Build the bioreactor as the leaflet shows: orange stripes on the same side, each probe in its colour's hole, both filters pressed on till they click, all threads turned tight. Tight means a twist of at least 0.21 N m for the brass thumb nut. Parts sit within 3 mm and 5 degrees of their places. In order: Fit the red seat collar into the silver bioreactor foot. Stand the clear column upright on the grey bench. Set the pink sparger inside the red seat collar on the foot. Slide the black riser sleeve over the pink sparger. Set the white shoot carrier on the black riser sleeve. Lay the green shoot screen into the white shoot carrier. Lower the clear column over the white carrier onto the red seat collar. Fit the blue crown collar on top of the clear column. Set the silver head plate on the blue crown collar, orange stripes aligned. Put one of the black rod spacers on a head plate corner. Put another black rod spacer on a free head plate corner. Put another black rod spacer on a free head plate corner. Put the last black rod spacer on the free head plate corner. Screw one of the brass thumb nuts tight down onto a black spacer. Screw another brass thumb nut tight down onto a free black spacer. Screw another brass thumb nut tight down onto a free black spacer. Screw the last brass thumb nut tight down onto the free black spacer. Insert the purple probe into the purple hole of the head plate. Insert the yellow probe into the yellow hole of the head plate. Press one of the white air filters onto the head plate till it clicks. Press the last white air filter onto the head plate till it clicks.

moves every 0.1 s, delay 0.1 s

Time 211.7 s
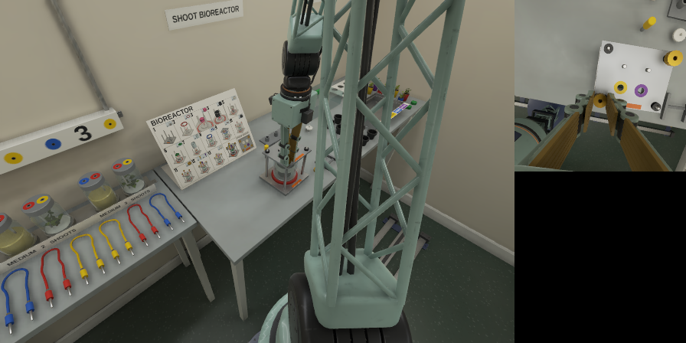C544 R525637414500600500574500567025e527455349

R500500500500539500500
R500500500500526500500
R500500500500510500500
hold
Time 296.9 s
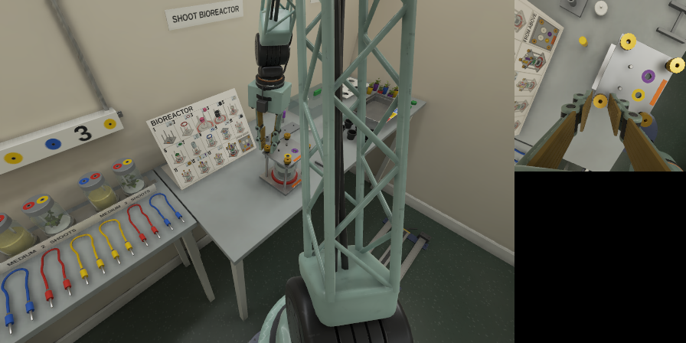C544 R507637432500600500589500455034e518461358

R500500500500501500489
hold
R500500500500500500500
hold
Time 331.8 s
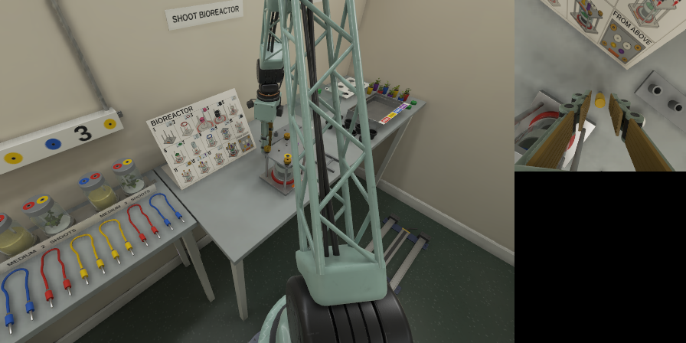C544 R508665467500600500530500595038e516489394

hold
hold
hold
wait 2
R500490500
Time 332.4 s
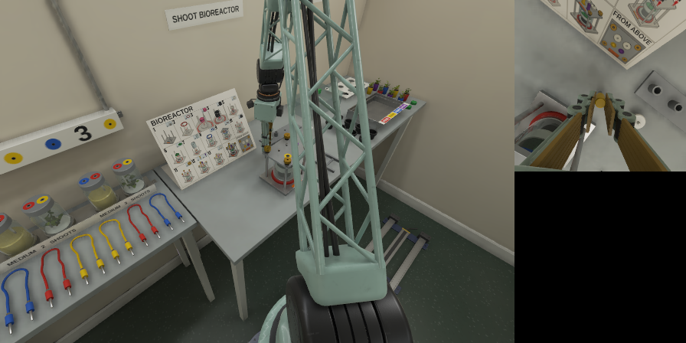C544 R508665467500600500530500595019e516489394

R500478500
R500463498500499500500
R501455498500498500500
R503450494499495500500
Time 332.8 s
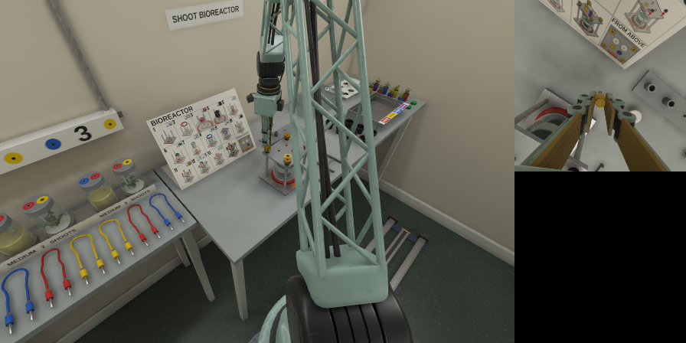C544 R508657467500600501530499595019e517483388

R505450490499492500500
R507452484499488500500
R510455478499483500500
R513461472499477500500
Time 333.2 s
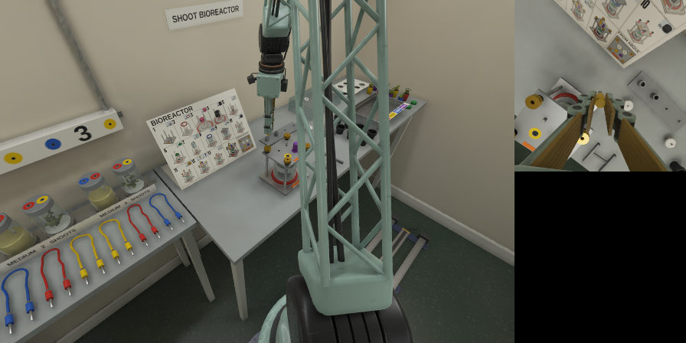C544 R510635463500600501518499598019e519471375

R516468466498473499500
R518476462498470499500
R519484460498468499500
R519493459498467499500
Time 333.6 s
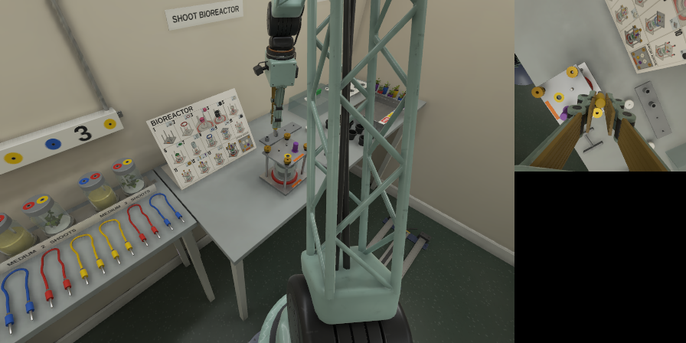C544 R516621449500600502480498598019e523460358

R519500460498468499500
R518507464498471499500
R515511469498475499500
R510513479498483499500
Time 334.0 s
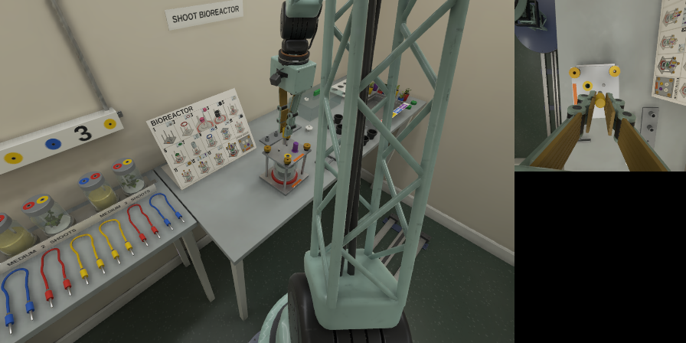C544 R524620432499600502438498578019e527454346

R505511488498491499500
R501507496
R500503499
hold
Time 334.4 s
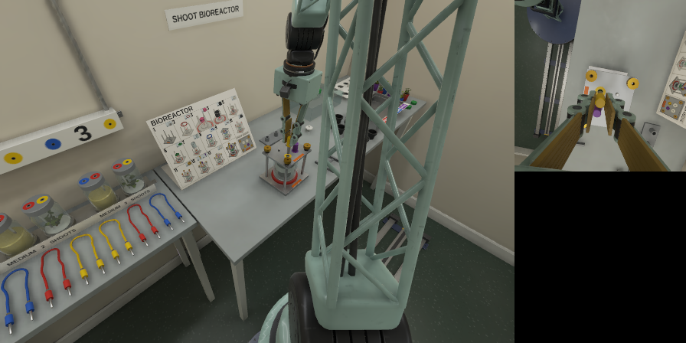C544 R527625426500600500425500567019e528453346

hold
R500504500
R500508500501500501500
R500510501
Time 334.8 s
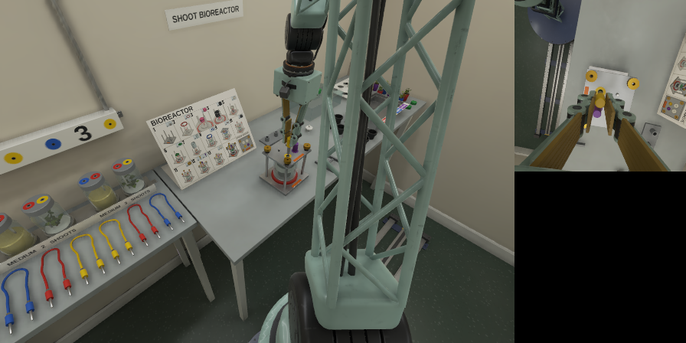C544 R527625426500600500425500567019e528454347

R500508500
R500509500
R500511500
R500513500
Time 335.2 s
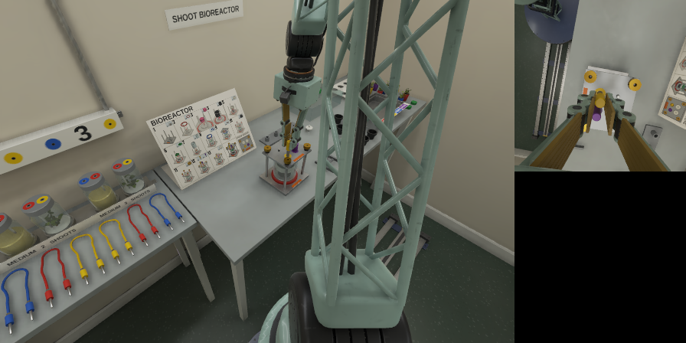C544 R527629426499600501426499567019e529455349

R500514500
R500513500
R500511500
R500506500
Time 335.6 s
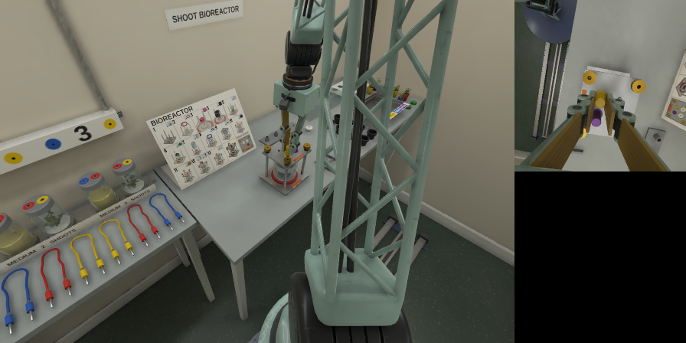C544 R527635426499600501425499567019e529457353

R500502500
hold
hold
R500501500500500500513
hold
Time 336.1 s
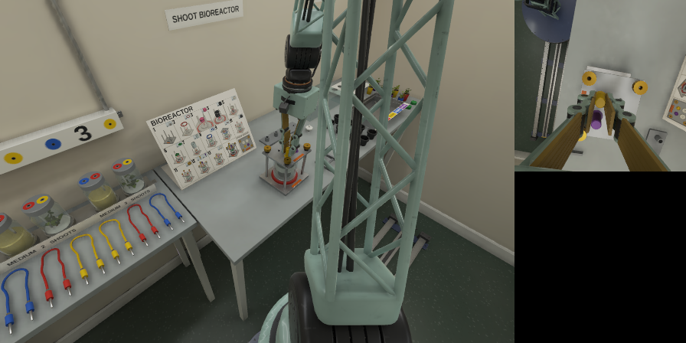C544 R527637426499600501425499567019e529458354

hold
hold
hold
hold
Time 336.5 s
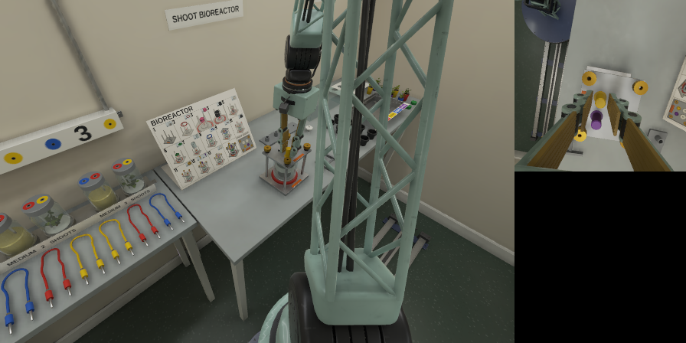C544 R527637426499600501425499567032e529458354

R500494500
R500483500
R500476502
R500476507
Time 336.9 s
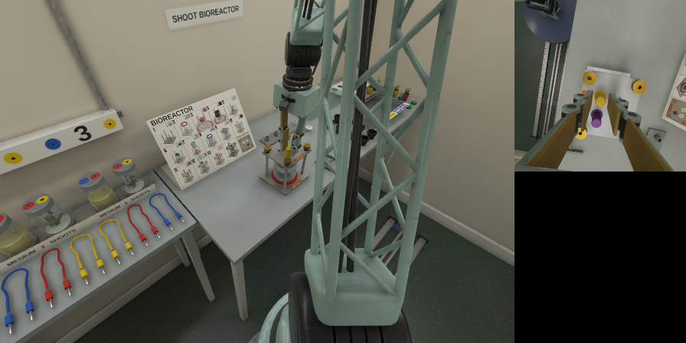C544 R527634426499600501425499567032e529457352

R501481519499500500497
R501486535
R501494548499500500495
R501501554
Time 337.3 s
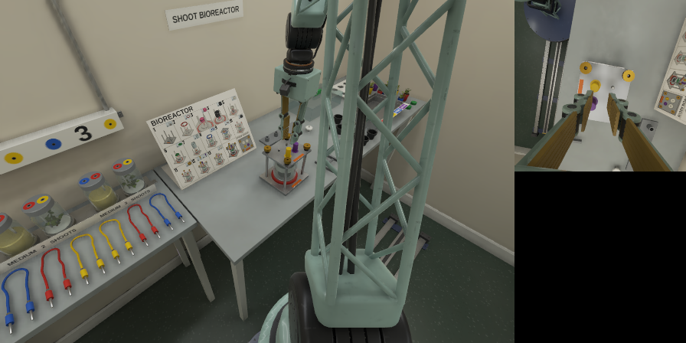C544 R527625434499600501425499567029e529456351

R501507555
R501512555501501500500
R501517555
R501521553
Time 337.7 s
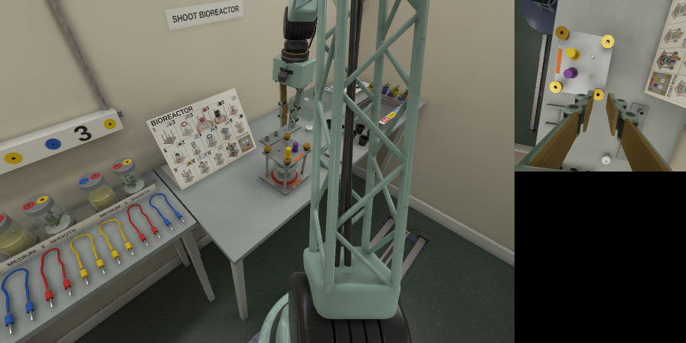C544 R528627457499600498426501567027e529466368

R501527550503501499497
R501532546
R500539538
R501545528
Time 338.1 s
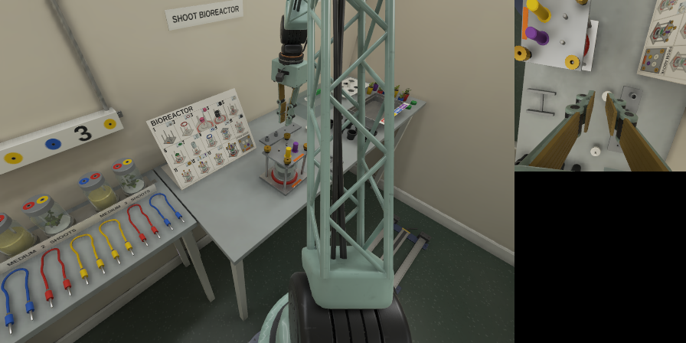C544 R528637478500600498427501568024e529481386

R500547517
R500546507
R500537501
R500526499502500500500
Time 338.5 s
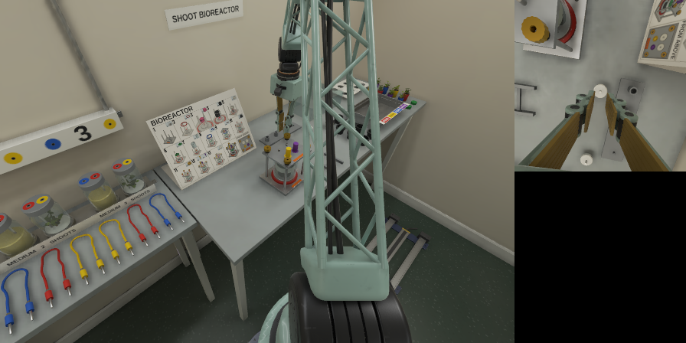C544 R528656487500600499427501568024e528494399

R500515499
R500507500
hold
hold
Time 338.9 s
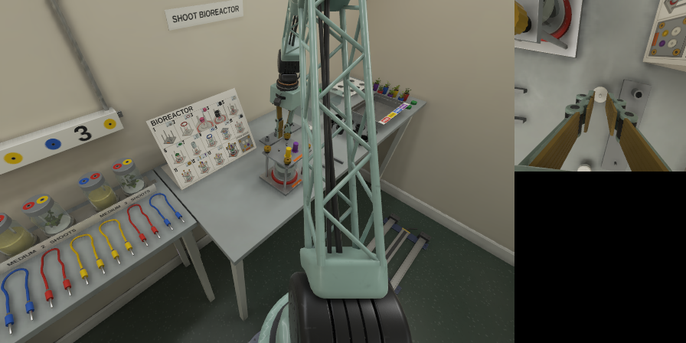C544 R528664486500600500426500568024e528497402

hold
R500507500
R500514500
R500516500
